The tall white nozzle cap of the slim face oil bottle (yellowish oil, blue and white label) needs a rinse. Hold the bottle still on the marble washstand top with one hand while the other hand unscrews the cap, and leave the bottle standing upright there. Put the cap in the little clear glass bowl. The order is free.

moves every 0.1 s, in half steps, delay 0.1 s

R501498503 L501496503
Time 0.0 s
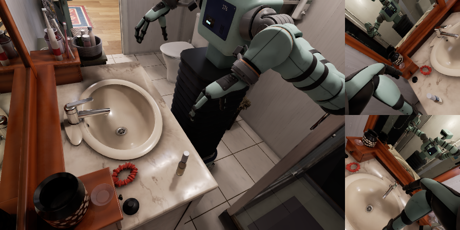C545 R490566411500600500410500456081t513490603i518589604m503590605e479503487 L532576336500600500590500544081t513510603i518411604m503411605e621560346

hold
R502502504
R502508504e507500497 L502494504e498504499
R501512503e508502498 Le498506496
R501516503e504510498 Le498506496
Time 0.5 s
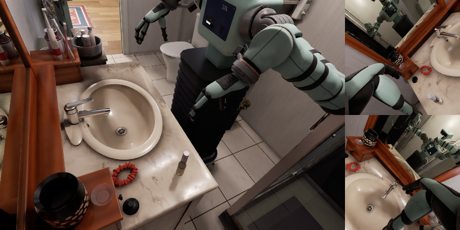C545 R490568411500600500410500456081t513490603i518589604m503590605e480503486 L532575336500600500590500544081t513510603i518411604m503411605e621560346

R501518503e502514497 Le498506496
R501524503e502520497 Le496508495
R501528503e502524497 Le494512494
R501530503e501526496 Le494512494
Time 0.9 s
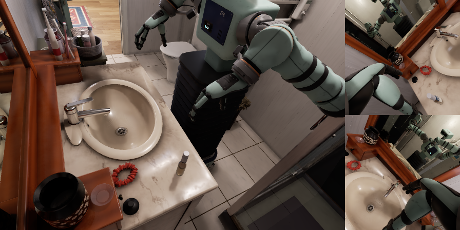C545 R490573410500600500410500456081t513490603i518589604m503590605e480506486 L532576336500600500590500544081t513510603i518411604m503411605e620561345

R501532503e499528494 Le493512496
R502534504e496532495 Le492516494
R502536504e496534495 L502494504e492516494
R501538503e497536493 Le492518494
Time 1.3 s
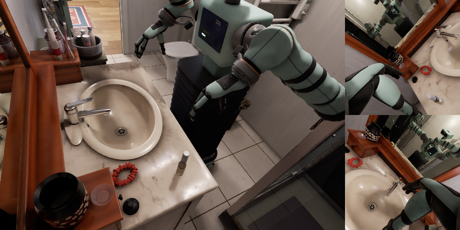C545 R490581410500600500410500456081t513490603i518589604m503590605e480512485 L532575336500600500590500544081t513510603i518411604m503411605e619564344

R499540504e494538494 Le489520495
R501540503e494538494 Le487522494
R501540503e496538492 Le487522494
R501538503e493538493 Le484522495
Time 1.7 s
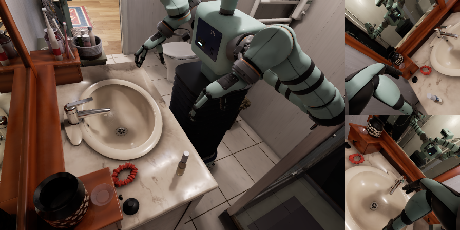C545 R489591410500600500410500456081t513490603i518589604m503590605e479521484 L532575336500600500590500544081t513510603i518411604m503411605e617569342

R502536504e493536493 Le484522495
R502536504e493534493 Le484522495
R502534504e493534493 Le484520495
R501530503e494532494 L502498501e484520495
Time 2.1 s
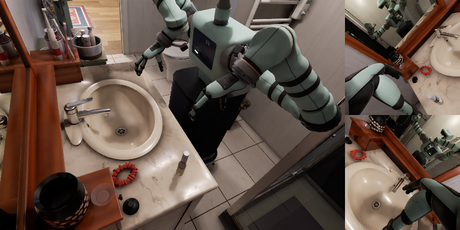C545 R489601411500600500410500456081t513490603i518589604m503590605e477530482 L532575336500600500590500543081t513510603i518411604m503411605e612575341

R501526503e496530495 Le484520495
R502524504e496526495 L501498503e486516496
R502520504e497520493 Le488512497
R503514502e499516494 Le491510496
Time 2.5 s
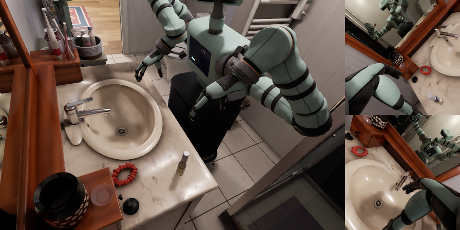C545 R489607411500600500410500456081t513490603i518589604m503590605e476535482 L532575336500600500590500543081t513510603i518411604m503411605e609578340

R503510502e497512498
R502506504e499508497 L501500503
Re501502498
hold
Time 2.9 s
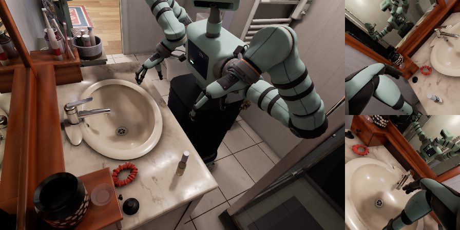C545 R490609411500600500410500456081t513490603i518589604m503590605e476537482 L532575336500600500590500543081t513510603i518411604m503411605e608580340

L502498504
hold
hold
hold
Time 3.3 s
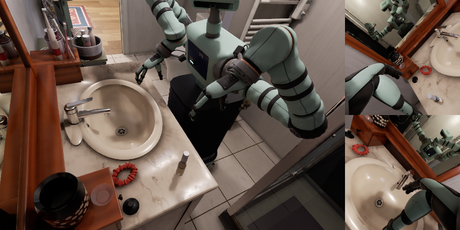C545 R490609411500600500410500456081t513490603i518589604m503590605e477537482 L532575336500600500590500543081t513510603i518411604m503411605e608580340

hold
Ri501500500
Rm501500500
Ri502500500m502500500
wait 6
Li501500500
Lm501500500
Li502500500m502500500
hold
hold
hold
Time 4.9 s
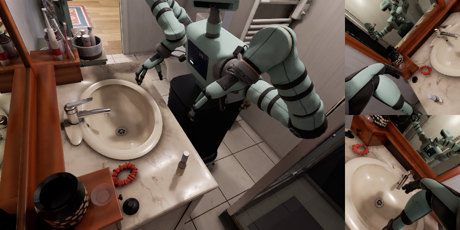C545 R490609411500600500410500456081t513490603i520589604m505590605e476537481 L532576336500600500590500543081t513510603i520411604m505411605e608580340

hold
R502498501498500499500i500499500 L501498503500502500500i500501500
R506504487492498494500t500506501i500491501m500494500 L501504503500510500500t500494501i500509501m500506500
R510512471485494490500t500511501i500486501m500488500 L499512502500520500500t500489501i500514501m500512500
R514516457481492485500t500512501i500493501m500488500 L497520498500528500500t500488501i500514501m500512500
R518520447476490482500t500505500i500495500m500495500 L495526497500534500500t500488500i500510500m500512500
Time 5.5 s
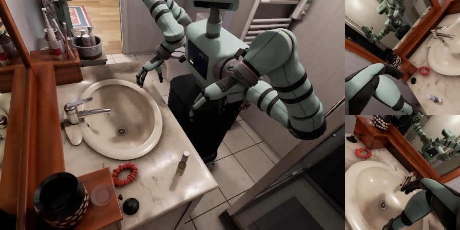C545 R491611405506600493411502454070t513497605i520578605m505582605e473542479 L531578336500600500594500533070t513503605i520422605m505419605e608583339

R522526438469488477500t500504500i500497500m500495500 L495532497500542500500t500496500i500504500m500505500
R527532427464484471500t500504500i500498500m500498500 L493540496499550502500t500495500i500502500m500505500
R529536416459482468500t500517500i500493500m500492499 L492546494500556500500t500496500i500501500m500502500
R530540407454482465500t500503500i500499500m500498500e476560486 L492552494500562500500t500486499i500506499m500506499e481540492
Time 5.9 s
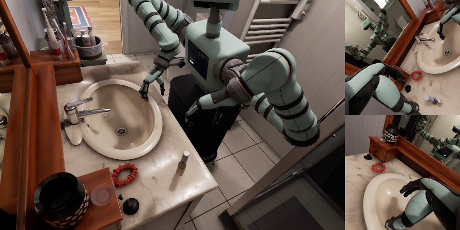C545 R497618389526593472417506444060t513504605i520575606m505576605e466558474 L530587334500600500600500499055t513495605i520429606m505427605e607591338

R531542403452482464500t500498500e472638470 L490556493500564500500t500499500i500499500m500501500e477540492
R535542403454482465500 L493554493500562500500t500490499i500505500m500506499e472530491
R526540409455486466500m500501500 L492550494500558500500t500505500i500498500m500499500
R527536419459486471500m500501500 L493544496499552502500
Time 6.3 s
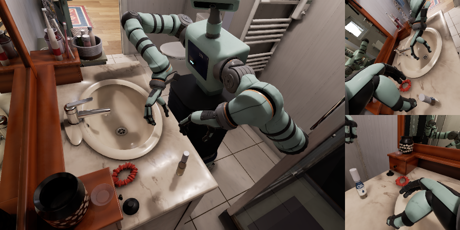C545 R505627366553569451428506431056t513505605i520574606m505574605e463587468 L527600332500600500588500453042t513487604i520432605m505432605e602598336

R525532433464488474500 L498538499499544502500
R521524442469490477500 L500530500500538500500
R516520453475492483500 L499524502498530499500t500501500
R514516464480494487500 L497518501498524499500
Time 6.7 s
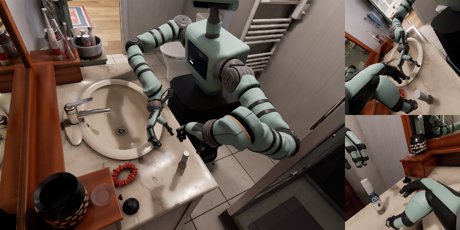C545 R510633351569545443435502424058t513504605i520574606m505575605e471607462 L527608331500600500568500427050t513492604i520430605m505429605e598600335

R508506481487498491500 L499508502500514500500
R502500497495500497500
hold
L502496504
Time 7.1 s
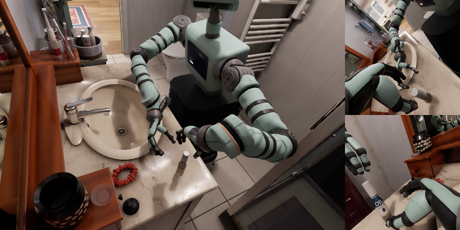C545 R512635347572538442437500422058t513504605i520574606m505575605e473612461 L526611331500600500561500421050t513492604i520430605m505429605e597600335

hold
hold
R502494504 L502496504
L503494507
hold
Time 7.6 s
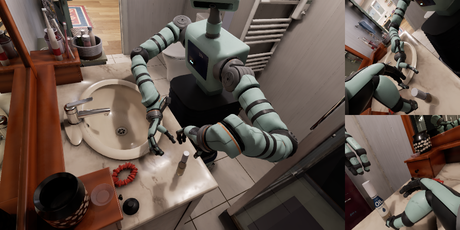C545 R512635347572538442437500422058t513504605i520574606m505575605e473612461 L526611331500600500561500421050t513492604i520430605m505429605e597600335

hold
hold
L502508501t500498500i500501500
L501520503t500491500i500504500m500503500
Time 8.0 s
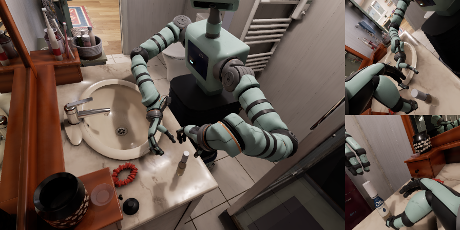C545 R512635347572537442437500422058t513504605i520574606m505575605e473612461 L526611331500600500561500421050t513492604i520430605m505429605e597601335

R502496504 L501528503t500496500m500504500
L501532503t500490499i500505500m500505500
L501530503t500499500i500502500m500501500e497534505
L501524503t500498500i500504500m500504500e492532504
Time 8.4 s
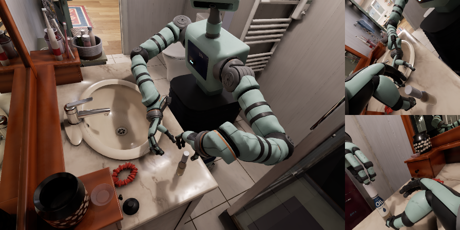C545 R512635347572538442437500422058t513504605i520574606m505575605e473612461 L526619331500600500562500421037t513484604i520435605m505434605e598607336

L501516503t500494500i500504500m500504500e493520503
L502510504t500500501i500501500m500501500e499510502
Lt500496500i500502500m500502500
Lt500503500i501500500
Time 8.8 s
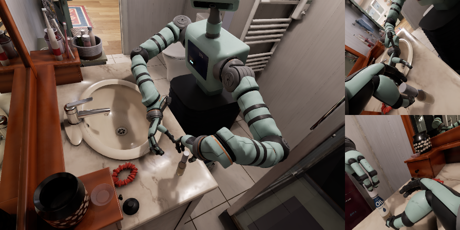C545 R512635347572538442437500422058t513504605i520574606m505575605e473612461 L526622331500600500561500421033t513482605i520437605m505436605e597610337

Li501500500
Li500499500
Lt500499500i500502500m500502500
L502496501506500506500t500496500i499502500m500501500
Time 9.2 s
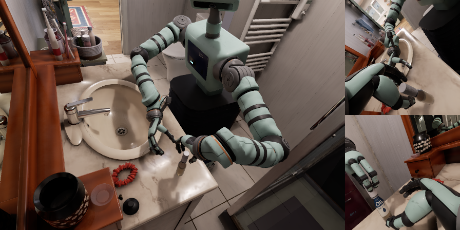C545 R512635347572538442437500422058t513504605i520574606m505575605e473612461 L526622331500600500561500421034t513484604i520437605m505438605e598610337

L502496501511500509500t501490499i499504500m500503500
Lt500496500i500504500m500504500
Lt500496500i500504500
Lt499498500i500504500m500504500
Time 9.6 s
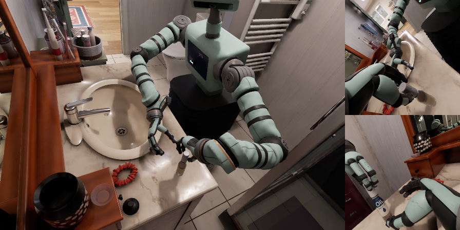C545 R512635347572538442437500422058t513504605i520574606m505575605e473612461 L526622331496600505561506421023t513477604i520442605m505442605e598612337

Lt500497500i500504500m500504500
Lt500497500i500504500m500504500
Lt500497500i500505500m500504500
Lt500497500i500505500m500504500
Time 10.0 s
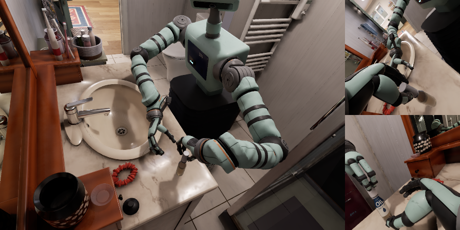C545 R512635347572538442437500422058t513504605i520574606m505575605e473612461 L526622331496600505561506421016t513475604i520446605m505446605e598612337

Lt500501500i500499500m500504500
Lt500496499i500502499m500501500
Lt501488496i499506498m500503498
Lt501484495i499508498m500504498
Lt501488497i499506499
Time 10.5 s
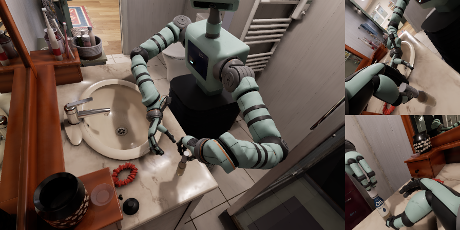C545 R512635347572538442437500422058t513504605i520574606m505575605e473612461 L526622331496600505561506421013t513473604i520448605m505448605e598612337

L502492504t501487496i499507498m500505498
L501488503t502488496
R504498501 L501482503i498508497
R508500498 L502476504
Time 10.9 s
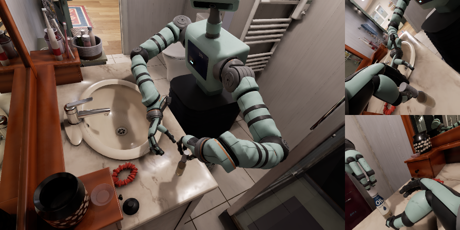C545 R512635347572538442437500422058t513504605i520574606m505575605e473612461 L526621331496600505561506421012t513473604i521448606m505448605e598611337

R512502496 L499474509
R514504493 L493478517t502486495i499508497m499506497
R518506491 L488486528t502484495i499509497m499507497
R520508487 L484496535t502482493i498510496m500508496
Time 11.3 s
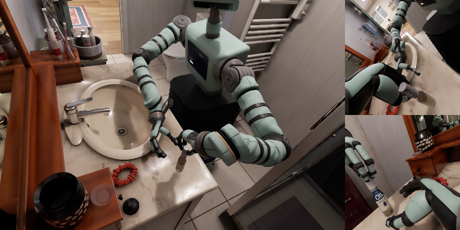C545 R515636345572537442437500422058t513504605i520574606m505575605e477613459 L524616334496600504561506421012t513473604i521448605m505448604e597608336

R520508487 L486508532
R520506487t500502500i500499500m500498500 L493516522502500501500i498511497m500508497
R518506491t500504500 L497516512e492526504
R517504492t500501500 L499512504e492522504
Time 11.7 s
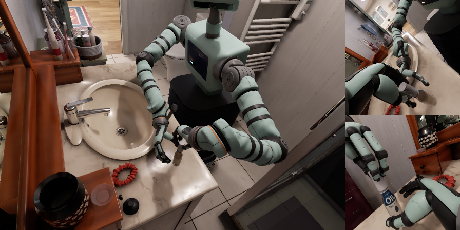C545 R519639341572537442437500422055t513506605i520573606m505573605e482615455 L522620339496600505561507421011t513472604i521448606m505448605e596612337

R512502493t500501500m500499500 L501510503
R509502497t500508500i500495500m500495500 L502506504
Rt500499500i500501500m500499500
R503496502t500507500i500497500m500496500
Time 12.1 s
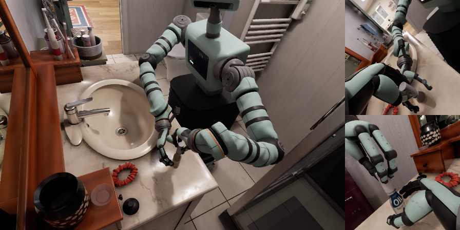C545 R521640340572537442437500422048t513510605i520571606m505570605e484615454 L522622339496600505561507421011t513472604i521448606m505448605e596614337

Rt500498500i500499500m500501500
Rt500499500i500501500m500499500 Lt501491497i499506498m500504498
Rt500504499i500498499m500496499 Lt500501500i500501500m500501500
Rt500500499i500498500m500499500 Li500499500m500499500
Rt500505500i500497500m500497500 Lt500501500i500498500m500498500
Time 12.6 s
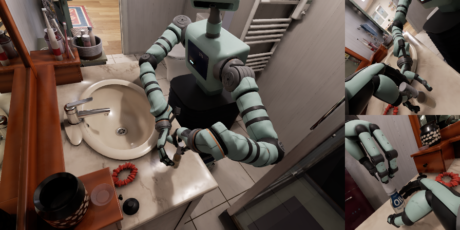C545 R521640339572538442437500422045t513511605i520570605m505568605e484615454 L522622339496600505561507421014t513474604i521448606m505448605e596614337

Rt500498500i500499500m500501500 L501498503t500501500i500497500m500497500
Rm500501500 Lt500502500i500497500m500497500
Lt500509500i499491499m500491500
hold
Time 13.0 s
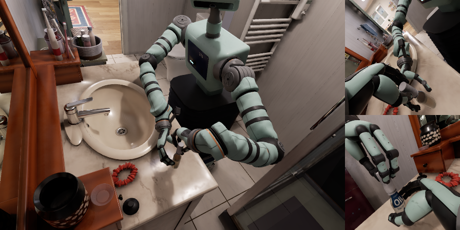C545 R521640339572537442437500422044t513512604i520568605m505568605e484615454 L522622339496600505561507421018t513475604i521445606m505445605e596614337

hold
Li500498500
hold
hold
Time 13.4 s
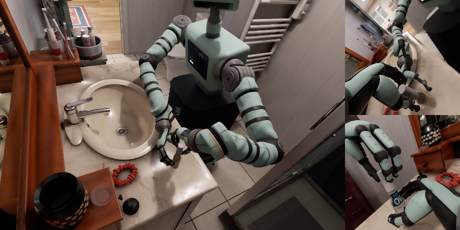C545 R521640339572538442437500422046t513510604i520568605m505569605e484615454 L522622339496600505561507421034t513483604i520437605m505437605e596614337

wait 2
R499496502t500501500i500499500m500499500 L500496500493500496500t500499500
R498496499t500505500i500498500m500498500 L498494499488500492500t500495500i499502500m500502500
Rt500502500 L500494500492500494500t500498500i500502500
Rt500505500i500495500m500495500 Lt500496500i500505500m500504500
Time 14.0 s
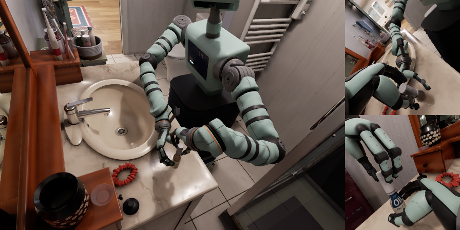C545 R521640339572537442437500422043t513512604i520567605m505567605e485614453 L522622338500600500561500421031t513481604i520438605m505438605e595612337

Rt500504500m500495500 Lm500504500
Rt500504500i500495500m500495500 Li500505500m500504500
Rt500504500i500495500m500495500 Lt500497500i500505500m500504500
Rt500504500m500495500 Li500505500m500504500
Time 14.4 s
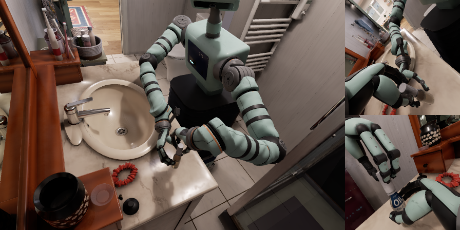C545 R521640339572538442437500422032t513517604i520561605m505561605e485614453 L522622338500600500561500421022t513478604i520444605m505443605e595611336

Rt500504500i500496500m500495500 Lt500497500i500505500m500504500
Rt500504500i500496500m500495500 Lt500497500i500505500m500504500
Rt500501500i500496500m501500500 Li500505500m500504500
Rt500502500i500499500m500499500 Lt500499500i499500500m501504500
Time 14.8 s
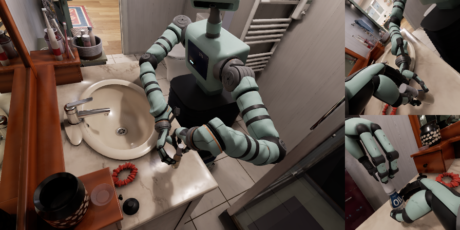C545 R521640339572537442437500422026t513519605i520558605m505558606e485614453 L522622338500600500561500421016t513476604i520448606m505447605e595611336

Rt500509498i500497499m500496498 Lt500498500i499502500m500501500
Rt501516496i499494498m499492497 Lt501491497i499505498m500503498
Rt501519494i499491497m499490496 Lt501487496i499508497m500505497
hold
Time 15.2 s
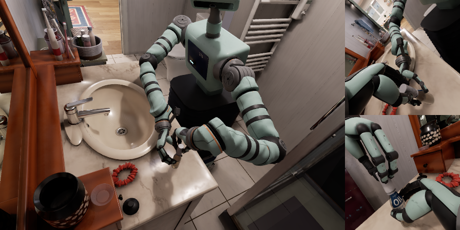C545 R521640339572538442437500422023t513521604i520557605m505557605e485614453 L522622338500600500561500421013t513475604i520450605m505448605e595611336

Rt501518495i499491498m500490497 Lt501488497m500506498
L501496503t501487496
hold
Li499507498m499507497
Lt501486496
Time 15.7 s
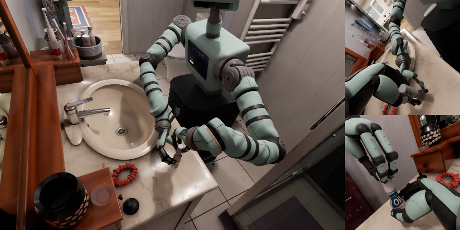C545 R521640339572538442437500422023t513521604i520557605m505556605e485614453 L522622338500600500561500421012t513474604i521450605m505449605e595611336

hold
hold
Lt500486495i498508497
Lm500507497
Lt500485495
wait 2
R502500504t502528489i498487496m499486495 Lt501484495i498509497m500508497
R502502504t504535483i498483493m499483492
R502504504t504536483i498482494m499482492 Lt501483494
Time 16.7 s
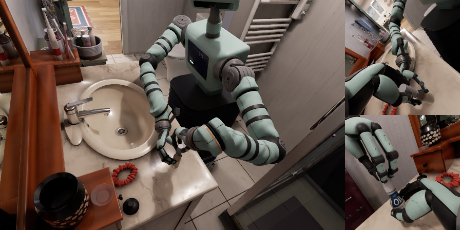C545 R521640339572537442437500422022t514522604i520556605m505556605e485614453 L522622338500600500561500421012t513474604i520450605m505449605e595611336

R502506504m500481492 Lm500509496
Rt503536483i497481494
R501506503500500500500i497481493m499481492
hold
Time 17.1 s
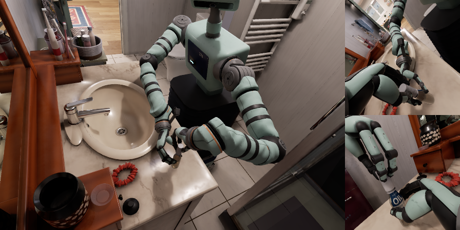C545 R521640339572537441437499422021t515522604i520556605m508556605e485615453 L522622338500600500561500421012t514474604i520450605m505448605e595611336

R502506504
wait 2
R502506501 Lt500480492i498512495m499511495
R502508501 L500496500500498500500t502469485i496517493m499516492
L500496500500486500500t503467483i496518492m499517491
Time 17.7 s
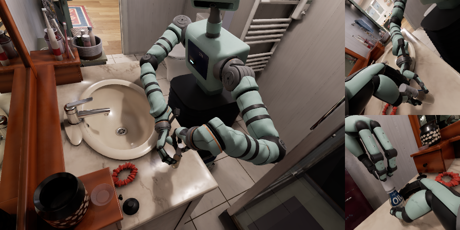C545 R521641339572537441437499422021t516522604i521556605m507556605e486615453 L522622338500600500562500421011t513473604i521451605m505449605e595611336

R502508504 L500496500500474500500t503466482i496519491m499518490
Rt499536483 L500498500500468500500
R503508502t501536482 L502498501500466500500i497518492m498519490
L502496501500464500500e514514507
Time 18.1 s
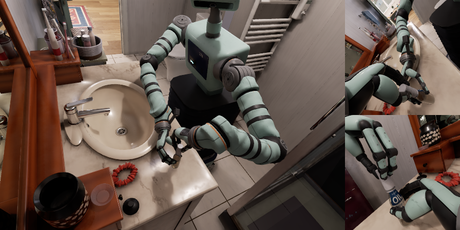C545 R521641339572537441437499422021t517523604i521556605m507556605e486616453 L522622338500600500576500435011t511473604i520452605m508448605e599613338

L500496500500466500500t508465482
L500498500500480500500
Lt513465481m497520489
L502496501500498500500
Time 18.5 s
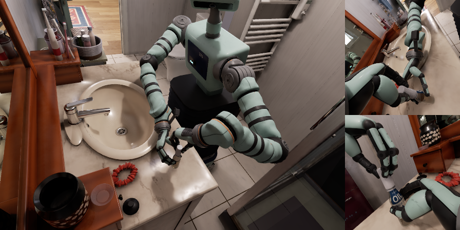C545 R521641339572537441437499422021t518524604i521557605m507557605e485616453 L522622338500600500587500451010t506473603i516453605m507448605e601615339

hold
L500498500498500499500
hold
Lt515466482i500515493
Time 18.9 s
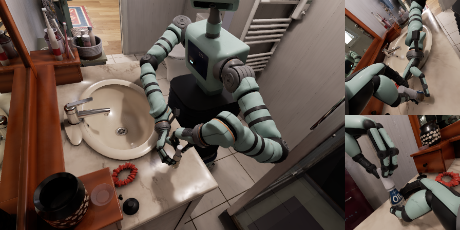C545 R521641339572537441437499422021t518524604i521557605m507557605e485616453 L522622338500600500587500451010t506473603i516453605m507448605e601615339

Lt515468484i501514494m497519490
Lt515469485i502513494m497518490
Lt514470486i501512495m498517491
Lt511471486i497508496
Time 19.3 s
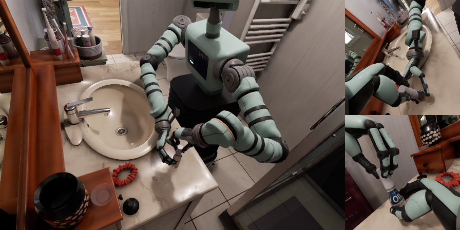C545 R521641339572537441437499422021t518524604i521557606m507557605e485616453 L522622338500600500587500451010t510474604i521454604m507449605e601615339

Lt510472487i497507497
R502508501 Li498509496m499516492
Lt511473488m500515493
Lt511474488
